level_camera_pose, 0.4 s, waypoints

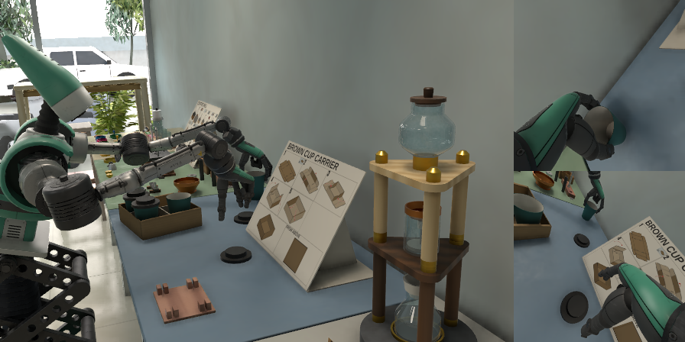R -78 423 1237, -1 100 0, 48 0 88, 96, tips 15 -9 124, 23 103 125, 7 103 125, -10 40 66, -22 39 59. L -26 476 1741, -1 100 1, -100 -1 0, 66, tips 15 -5 124, 23 -86 125, 7 -87 125, -10 -40 61, -21 -40 55. Base. Camera 557, -1 25 97, 100 4 0
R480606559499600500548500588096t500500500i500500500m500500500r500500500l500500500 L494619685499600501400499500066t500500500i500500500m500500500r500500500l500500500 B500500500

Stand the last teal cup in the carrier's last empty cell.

Ri500499501r500500499 L492601684499600501400499500051t501487500i500506500m500507499r500499496l500499497
